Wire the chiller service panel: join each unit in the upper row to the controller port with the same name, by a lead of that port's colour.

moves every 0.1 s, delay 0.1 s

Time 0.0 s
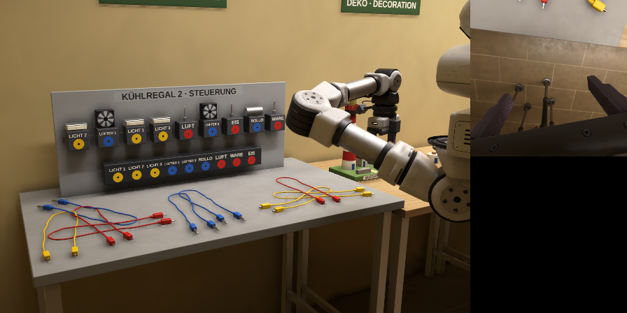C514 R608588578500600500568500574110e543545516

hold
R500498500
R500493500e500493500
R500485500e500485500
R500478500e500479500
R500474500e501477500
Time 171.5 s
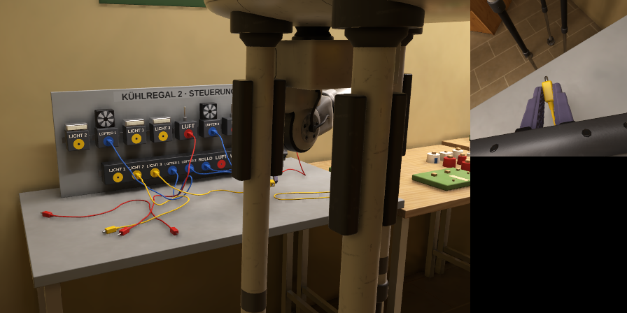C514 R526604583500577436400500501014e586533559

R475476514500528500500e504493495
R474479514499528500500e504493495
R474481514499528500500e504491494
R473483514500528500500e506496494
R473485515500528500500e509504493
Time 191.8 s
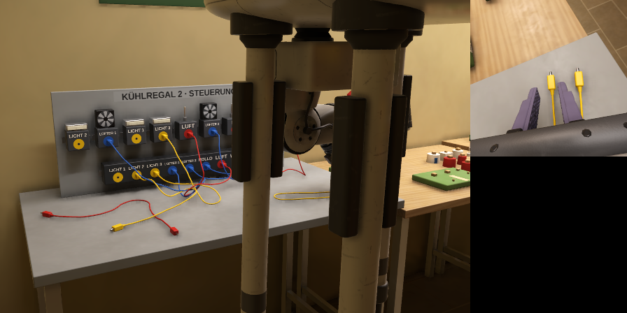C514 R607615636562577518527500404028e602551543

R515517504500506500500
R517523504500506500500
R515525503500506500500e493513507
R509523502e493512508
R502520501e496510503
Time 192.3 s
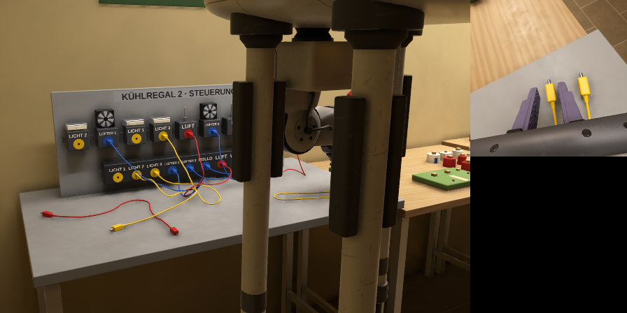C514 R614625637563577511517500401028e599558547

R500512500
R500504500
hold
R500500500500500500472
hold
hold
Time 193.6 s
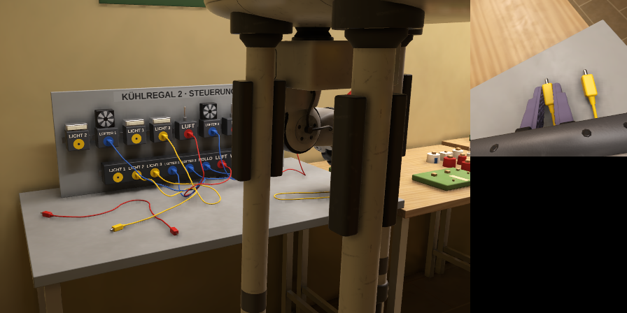C514 R614627637563577511517500401014e599558546

R485468492500496500500e509480491
R472471485500493500500e511479488
R460478479500490500500e512482485
R454485475499488500500e511489485
R451488474499487500500e508490489
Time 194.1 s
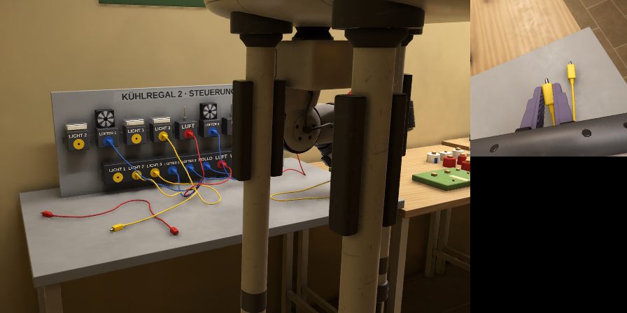C514 R601615630561577519529501404014e604551541

R450489473500487500500e505492492
R450488474500487500500
R450489474500487500500e500493499
R450489474499488500500e499492502
R449489474499487501500e496494505
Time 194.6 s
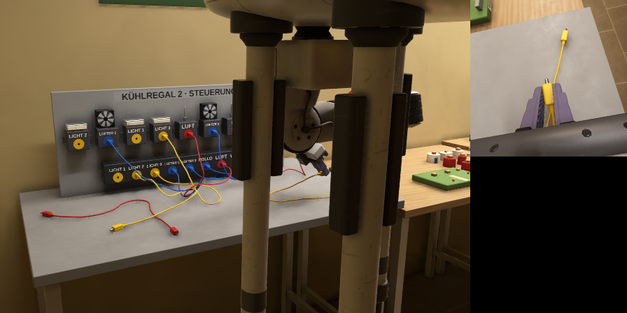C514 R572608615555576534553500415014e606545537

R449488474500487501500e494494508
R450489474500487500500e494495510
R449489475500487500500e489495516
R449491475499487500500e485487520
R448491477499487500500e479478525
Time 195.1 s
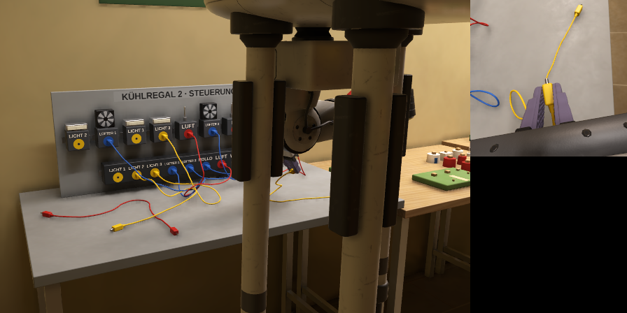C514 R544602602545577546572500430014e601541544

R448493478499487500500e473473528
R448494480500487500500e468475530
R447495481500487500500e465486531
R446496482499487501500e460487530
R446497483499487501500e456482528
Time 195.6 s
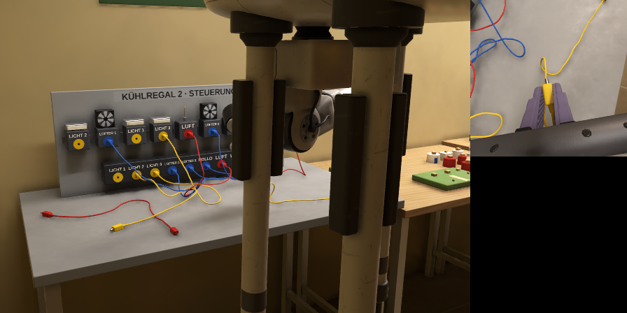C514 R519599592534577554585500447014e588532557

R446498485500487500500e453489528
R445499486500487500500e452501527
R444500487500488500500e453505526
R444501488500488500500e450505522
R444501488500487500500e452505518
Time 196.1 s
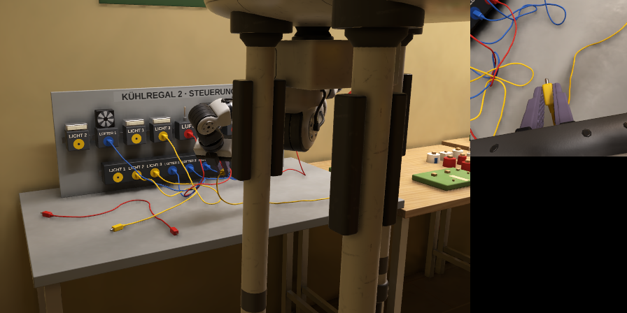C514 R489598584521577561595500468014e563528571

R444501488500487501500e453506514
R444501488500487501500e454505511
R444501489499487500500e453504507
R443502492499486500500e455504504
R443503496500486501500e459504502
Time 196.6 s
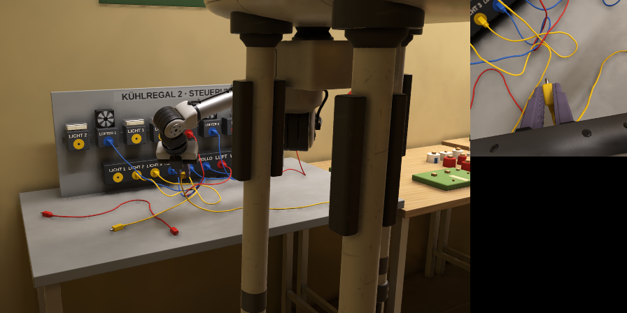C514 R459599578506577563600499491014e537531578

R444505503500485501500e465505500
R445507510500484500500e470506499
R448509520500484501500e480513500
R452511530500485501500e487517501
R460513539499486501500e494515501
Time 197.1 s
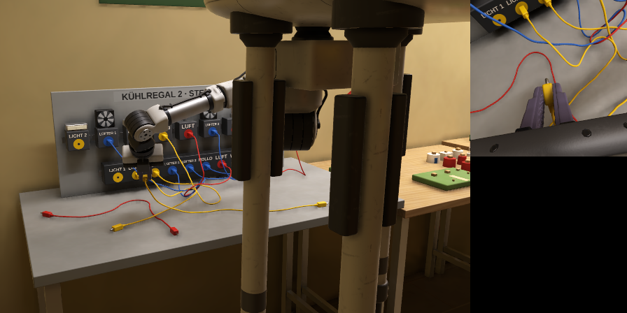C514 R427603585487577562598500521014e518537579

R466513545499486501500e498513501
R471513548500487501500e499512501
R473514547500488501500e495511500
R477513543500491501500e494512500
R481511538500494501500e490511499
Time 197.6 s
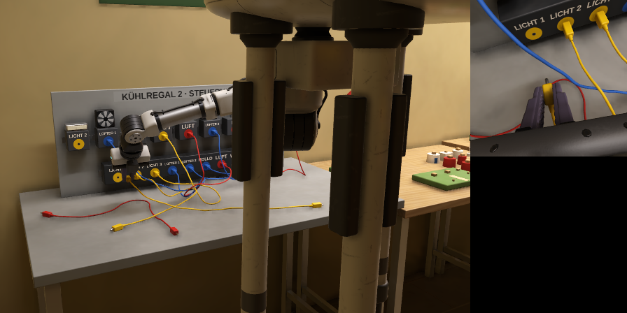C514 R412610608474578557591500541014e515543579

R483510535e488509498
R485511533500498500500
R487509528
R491509522
R495505513
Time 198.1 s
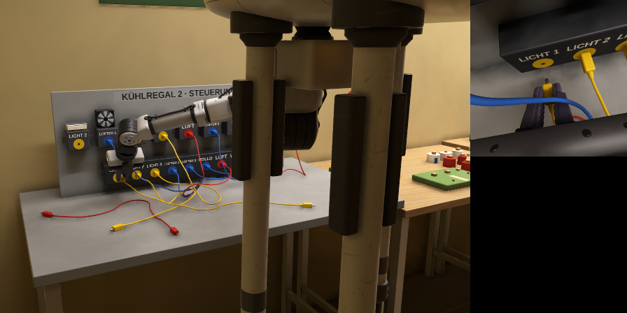C514 R404615623472578556589500545014e507548577

hold
hold
hold
hold
R497500504
R494500508500501500500
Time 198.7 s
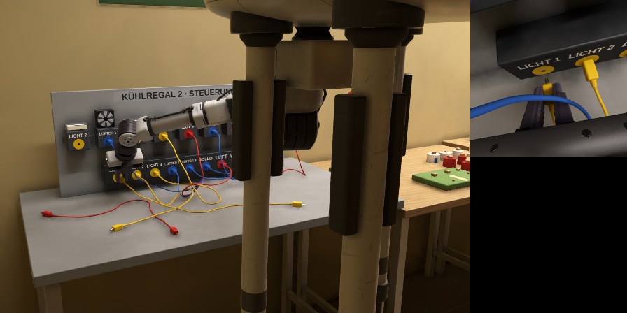C514 R403615625472578556589500545014e506549577

R493501509
R494501509
R495501510501500501500e495499498
R495501511502500502500
R494502513503500502500
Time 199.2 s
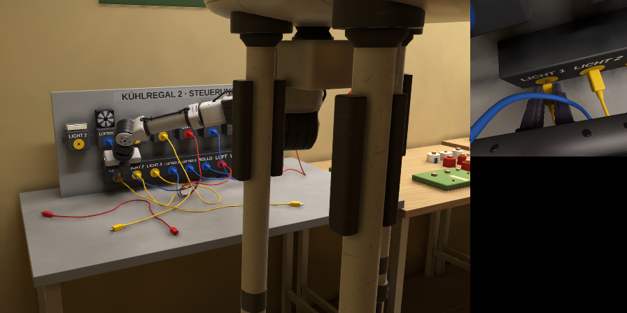C514 R401615628472577557590500544014e503550576

R494503514504500502500
R494503513
R495503512
R498501506500500500500
R501499501498500500500
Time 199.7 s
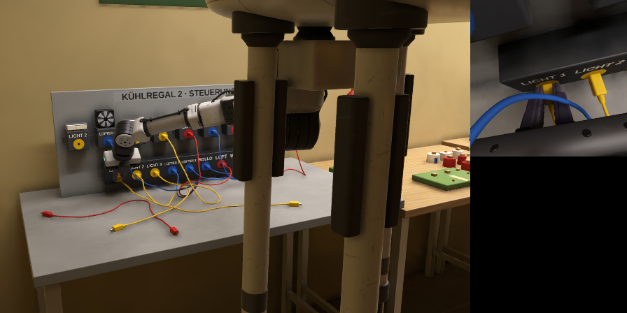C514 R400615629472576558590500544014e502551576

R501499500
hold
R500499500
R500499500500500499500
hold
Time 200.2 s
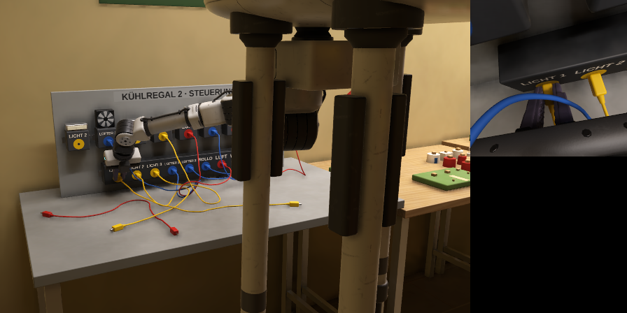C514 R400615629471577557590501544014e503550576

hold
R501499500500501500514
hold
hold
hold
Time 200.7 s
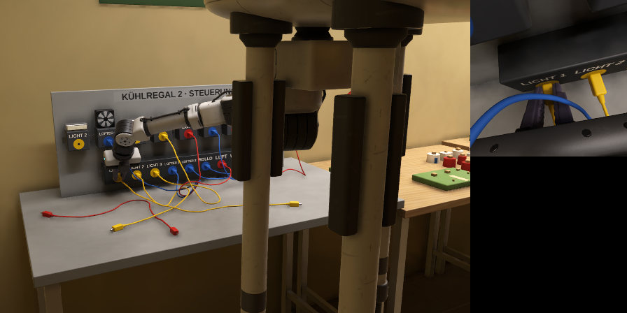C514 R400615629472577557590500544021e503550576

hold
hold
R500498498
R503490493
R507480486
R510472479e515479504
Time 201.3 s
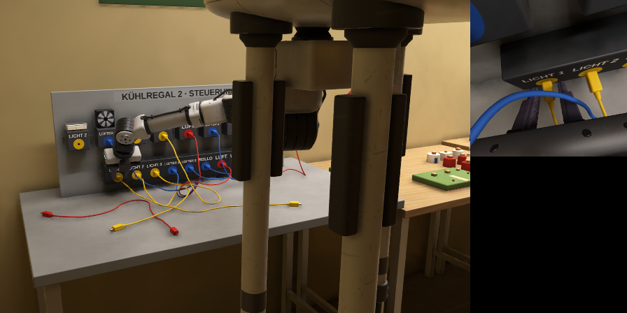C514 R402611626472577557590500544028e506548577

R513467475e517473503
R515466471e520472502
R518466467
R523464466501501500500
R530470467501505500500e523477500
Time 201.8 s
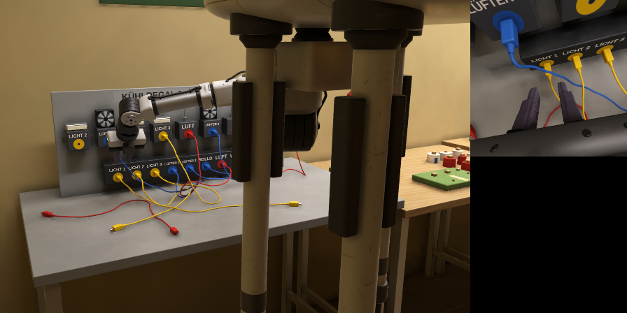C514 R411593610472577558590500543028e517534578

R540482476500512499500e522479499
R549494486499519499500e521486499
R555503494500524499500e521494500
R556507497500526500500e519497500
R557510498500526499500e519499500
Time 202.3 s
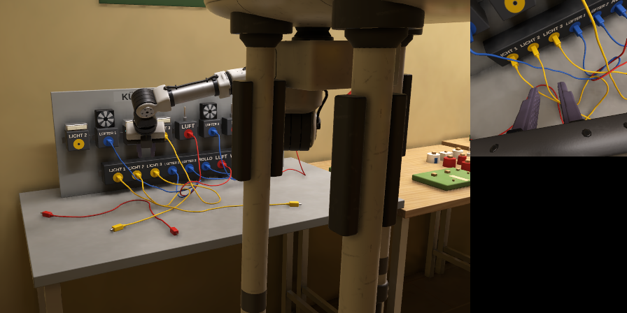C514 R436590603492576564599501511028e528528578

R557510499500526499500e520501500
R557510499500526499500e521503500
R556510499500526500500e520503499
R556510498500527499500
R556510498499527499500e522497497
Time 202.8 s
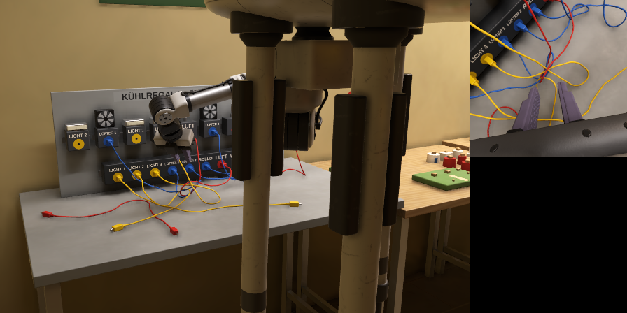C514 R462594602519576562595501470028e537528578

R556510498499526499500e521488494
R557509498500526499500e524492494
R556509497500526500500e528501494
R555509497500526500500e527495492
R555509497500525499500e524489490
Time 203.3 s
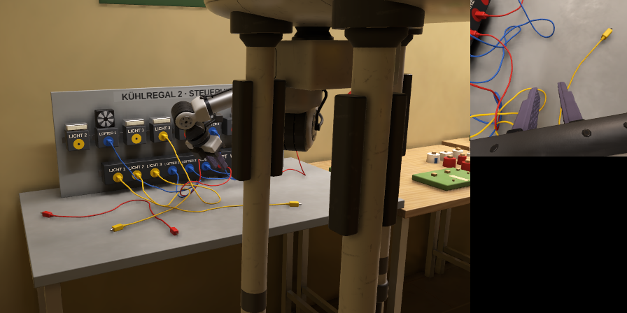C514 R495600601547577544568501426028e553526574

R555509498500525499500e527493490
R555510498499526500500e530503490
R554510498499526500500e533505488
R553510497500524500500e533506486
R552511497500523499500e531507486
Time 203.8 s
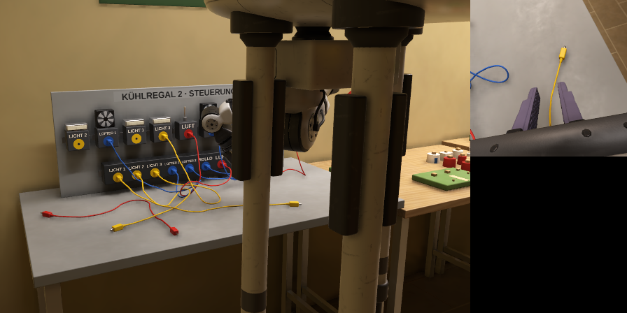C514 R524605600561577518528500404028e569526568

R547514498500520499500e528508487
R539517499500515500500e522509489
R527518500500508500500e514508493
R516517500
R507511500
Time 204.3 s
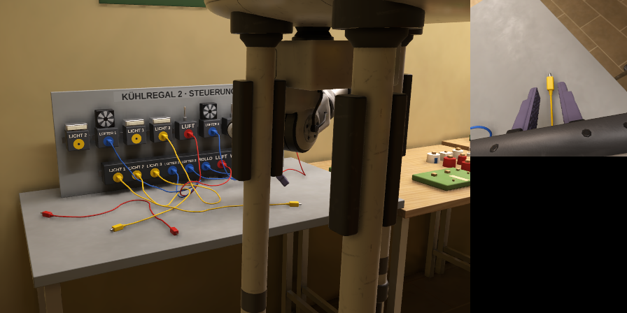C514 R543614599564577503505500400028e579530563

hold
hold
hold
R507510501500496500500
R514520502500492500500
R515525502500491500500
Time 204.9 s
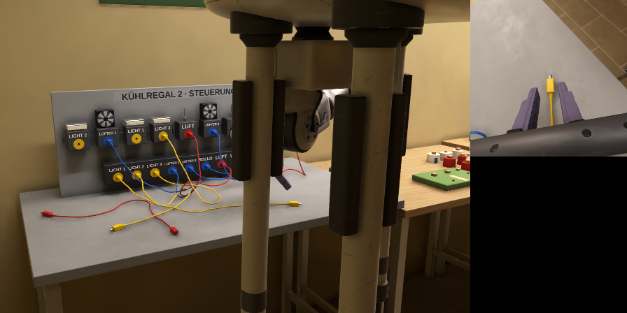C514 R545617600564576506509500400028e581532562

R511525502500493501500
R506523501500496501500e502509500
R503519500
R500511500
hold
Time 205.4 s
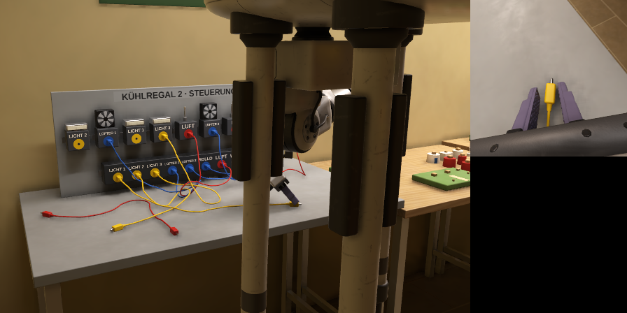C514 R550629600563577511518500402028e583537562

hold
R500500500500500500472
hold
hold
hold
hold
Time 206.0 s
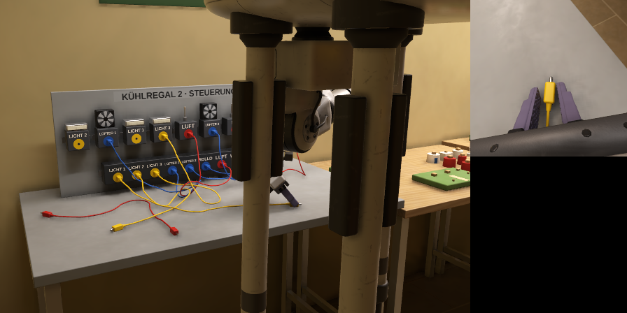C514 R549629600563577511518500402018e583537562

hold
hold
hold
R500487500
R498474500500499500500
R488466498500495500500
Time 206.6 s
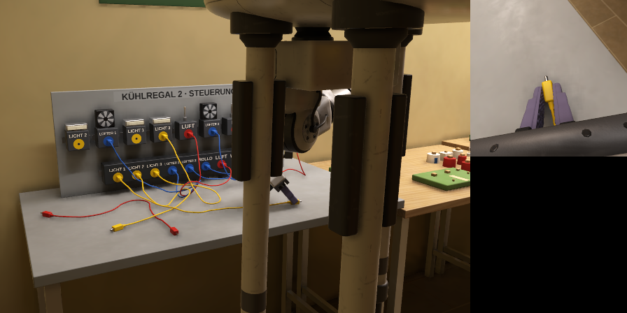C514 R549624600563577512518500402014e583534561

R477466495500490500500e493476500
R465469493500484499500e486477505
R457474491500481499500e480481509
R452477490500480500500e476485511
R452477491500480501500e478486509
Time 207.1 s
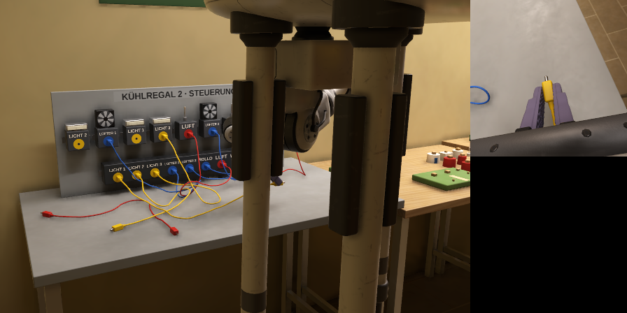C514 R530609596557577529545500411014e576524564

R452477491500479500500e477487509
R452478490500479500500e475487509
R452478490500479500500e475487508
R452478491499479500500e475488507
R452477492500479500500e475488506
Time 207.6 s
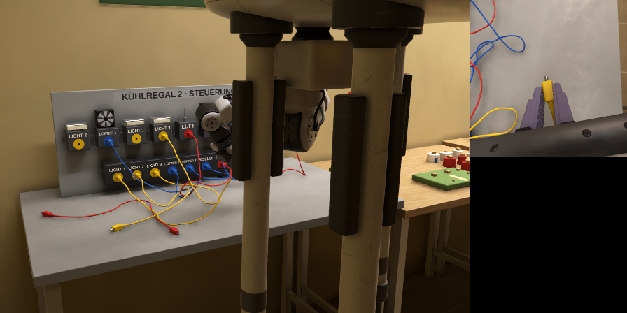C514 R506598592544577547573500432014e565518567

R452478493500479501500e475488504
R451480495500479501500
R449481498500478500500e479503508
R448482503500478500500e482514511
R448485508500478501500e482509508
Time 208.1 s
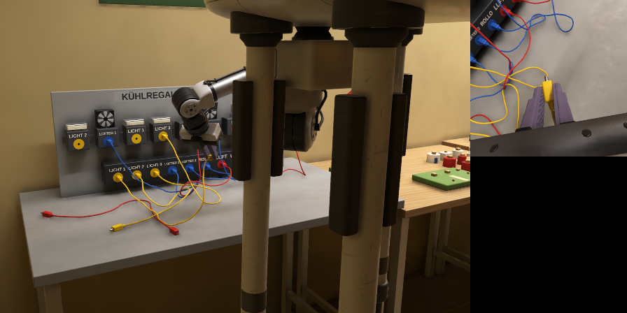C514 R480587589523577560594500465014e552514571

R449488514500478501500e483502505
R449490518500477500500e486511507
R451493523500478500500e489523510
R453497528500479501500e490520508
R455500532500479501500e489512505
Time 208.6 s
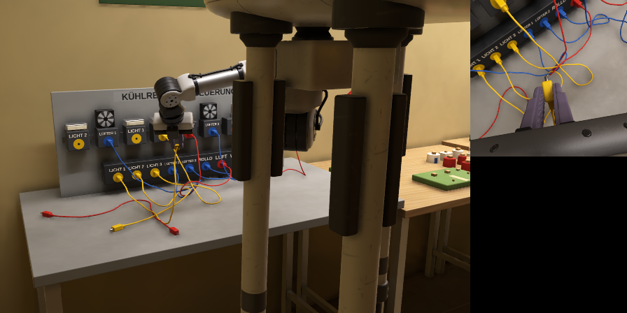C514 R451581599495577563600500508014e542523576

R456501534500480501500e488510504
R458501535500481501500e487513505
R460501535500483501500e485511504
R467502532500487501500
R473502530500491501500
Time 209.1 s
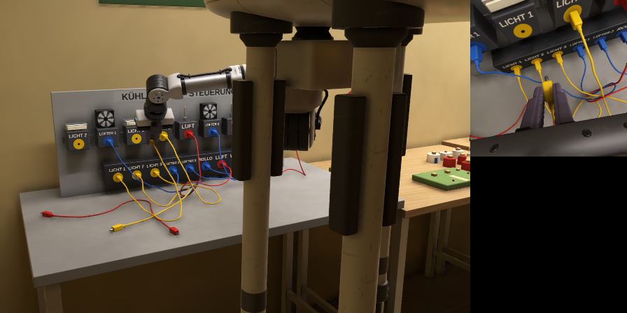C514 R429581617475577559592500539014e534528578

R479503530500495501500
R483504531500498500500e481508502
R486503527500499500500e483505501
R490502521e488503500
R495502512
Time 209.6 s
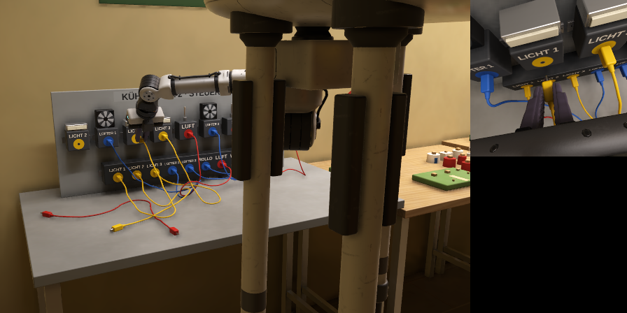C514 R420582631472577557590500544014e525532579

hold
hold
hold
hold
R498501504501500500500
R495501507502501501500
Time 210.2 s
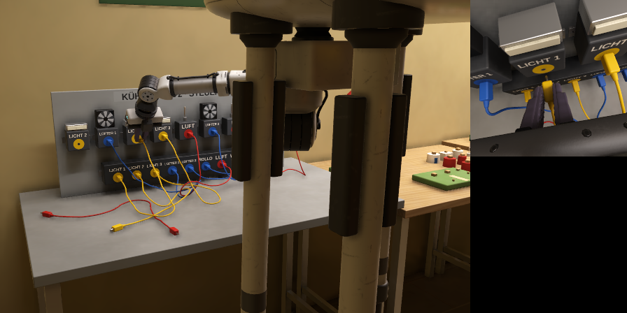C514 R420582632472577558590500544014e524533579

R494501509
R495500509
R496501509501500501500
R496501511503500501500
R495502512504500501500
